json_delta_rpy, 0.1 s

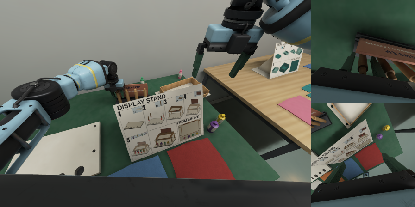R 458 -177 1194, 0 0 -100, 0 -100 0, 110. L 663 263 885, 0 0 -100, 11 -99 0, 46. Base. Camera 161 2 1372, 67 1 -74, 2 -100 0

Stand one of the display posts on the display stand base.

{"left": {"position": {"x": 0.0, "y": -0.1, "z": 0.0}, "rotation": {"roll": 0.2, "pitch": 0.0, "yaw": 0.0}, "grip": 0.05}}
